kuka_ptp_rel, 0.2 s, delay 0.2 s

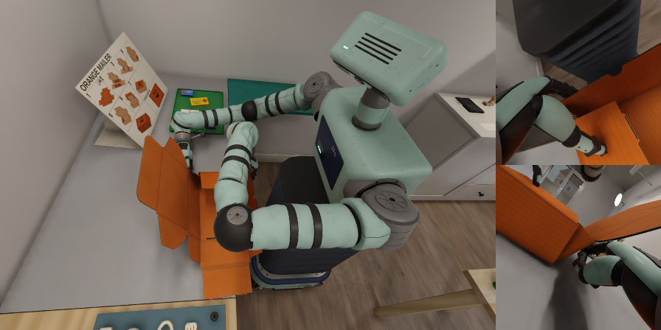R joints 50 32 -24 64 139 -93 -48, 542 -103 778, -15 54 -83, 5 84 54, 0, tips 27 65 80, 23 92 102, 5 34 53. L joints 96 25 -79 108 123 -93 -31, 350 -42 841, 38 15 -92, 85 33 40, 81, tips 13 5 104, 18 -91 104, 4 -91 105. Torso joints 175. Base. Camera 454 410 1486, -16 -61 -78, -99 7 14

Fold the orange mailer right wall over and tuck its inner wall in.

R: PTP_REL {A1 -0.24, A2 0.29, A3 -0.07, A4 0.98, A5 -0.40, A6 0.29, A7 0.24}
L: PTP_REL {A1 -0.11, A2 0.02, A3 0.17, A4 -0.69, A5 0.37, A6 -0.18, A7 -0.75}
L: SET_index({index_x -0.7, index_y 1.1, index_z 0.4})
L: SET_middle({middle_x 0.3, middle_y 1.3, middle_z 0.1})
